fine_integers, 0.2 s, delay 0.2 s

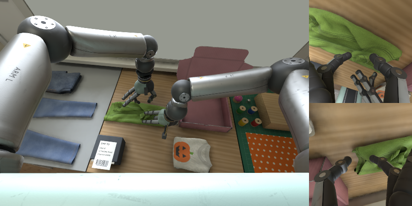R 428 -49 48, 24 13 -96, 16 97 17, 38, tips 0 -28 145, 23 101 131, 0 27 147, -23 101 131. L 529 55 91, -13 8 -99, 19 -98 -10, 37, tips 0 28 145, 23 -102 129, 0 -27 146, -23 -102 129. Base. Head 0 57. Camera 126 -1 704, 54 0 -84, 0 -100 0
42822,-4890,4813,2672,28911,2217,3756,0,-2843,14517,2303,10101,13065,0,2684,14682,-2303,10077,13087,52921,5481,9093,-30295,-3021,1850,3742,0,2834,14484,2303,-10246,12893,0,-2678,14644,-2303,-10241,12917,0,0,0,-15,9987

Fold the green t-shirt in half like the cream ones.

42916,-5047,4680,2697,28918,2345,3776,0,-2858,14511,2303,10269,12885,0,2745,14676,-2303,10308,12861,52564,-388,8463,-30262,-750,2152,3752,0,2868,14436,2303,-10195,12932,0,-2614,14637,-2303,-10221,12942,5,4,-3,-19,9985
